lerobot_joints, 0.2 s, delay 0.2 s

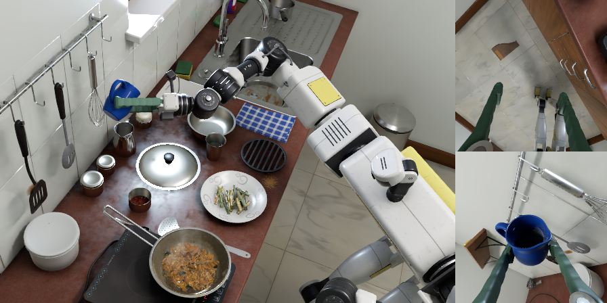R joints -6 117 56 105 -21 -43 -10, 800 -489 1299, 98 -18 6, -6 -60 -80, 71. L joints 169 31 -120 96 -84 37 146, 579 291 1032, -5 0 -100, 0 -100 0, 124. Torso joints 293. Camera 1079 616 2298, -36 -61 -71, -91 40 12
{"right_j1.pos": -6.0, "right_j2.pos": 117.2, "right_j3.pos": 55.9, "right_j4.pos": 105.3, "right_j5.pos": -21.5, "right_j6.pos": -43.5, "right_j7.pos": -10.0, "right_grip.pos": 58, "left_j1.pos": 169.2, "left_j2.pos": 31.3, "left_j3.pos": -120.0, "left_j4.pos": 96.0, "left_j5.pos": -83.6, "left_j6.pos": 37.4, "left_j7.pos": 146.5, "left_grip.pos": 100, "t1.pos": 292.9}

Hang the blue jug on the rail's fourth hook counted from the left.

{"right_j1.pos": -7.7, "right_j2.pos": 118.6, "right_j3.pos": 56.2, "right_j4.pos": 97.9, "right_j5.pos": -18.4, "right_j6.pos": -41.4, "right_j7.pos": -15.0, "right_grip.pos": 50, "left_j1.pos": 169.3, "left_j2.pos": 31.4, "left_j3.pos": -120.0, "left_j4.pos": 96.0, "left_j5.pos": -83.7, "left_j6.pos": 37.5, "left_j7.pos": 146.4, "left_grip.pos": 100, "t1.pos": 292.0}
